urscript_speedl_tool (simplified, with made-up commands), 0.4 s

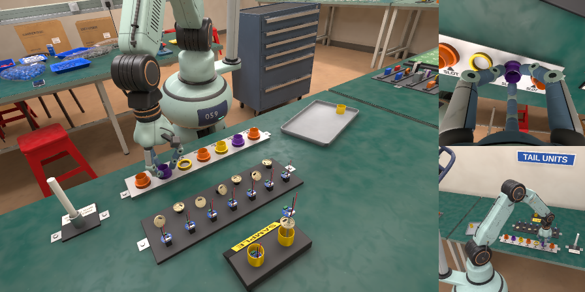R -185 398 494, 0 100 0, -96 0 -27, 29, tips 0 -21 147, 20 11 147, -20 12 147. Base. Camera 439, -5 57 82, 100 9 0

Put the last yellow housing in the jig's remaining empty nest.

speedl(in_tool([0.000, 0.000, -0.001, 0.00, 0.00, 0.00]), a=5)
rq_move(187)
set_thumb([0.000, -0.009, 0.000])
set_index([0.000, 0.003, 0.000])
set_middle([0.000, 0.001, 0.000])
set_base([0.000, 0.000, 0.000])
